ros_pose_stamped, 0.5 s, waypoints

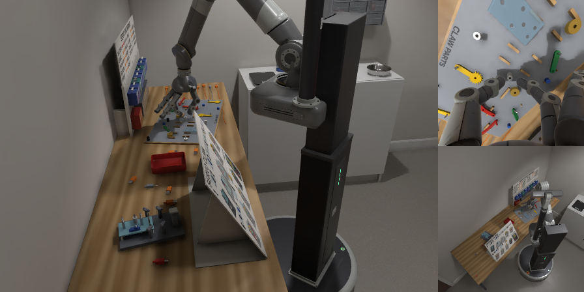R 563 62 917, 3 6 -100, 46 89 7, 23, tips 0 -24 176, 30 122 160, 0 22 178, -30 125 157. Base. Camera -486 1220 1611, 52 -70 -50, -81 -58 -4
pose: {position: {x: 0.5635, y: 0.0623, z: 0.9166}, orientation: {x: 0.235, y: 0.971, z: 0.032, w: 0.009}}
gripper: {position: 0.0231}
thumb: {thumb_x: 0.0000, thumb_y: -0.0244, thumb_z: 0.1757}
index: {index_x: 0.0303, index_y: 0.1217, index_z: 0.1597}
middle: {middle_x: 0.0000, middle_y: 0.0221, middle_z: 0.1779}
ring: {ring_x: -0.0303, ring_y: 0.1246, ring_z: 0.1571}
base: {forward: 0.0000, left: 0.0000, turn_left: 0.000}

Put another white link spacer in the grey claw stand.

pose: {position: {x: 0.5641, y: 0.0621, z: 0.8929}, orientation: {x: 0.235, y: 0.971, z: 0.033, w: 0.010}}
gripper: {position: 0.0233}
thumb: {thumb_x: 0.0000, thumb_y: -0.0245, thumb_z: 0.1757}
index: {index_x: 0.0303, index_y: 0.1250, index_z: 0.1565}
middle: {middle_x: 0.0000, middle_y: 0.0222, middle_z: 0.1779}
ring: {ring_x: -0.0303, ring_y: 0.1245, ring_z: 0.1572}
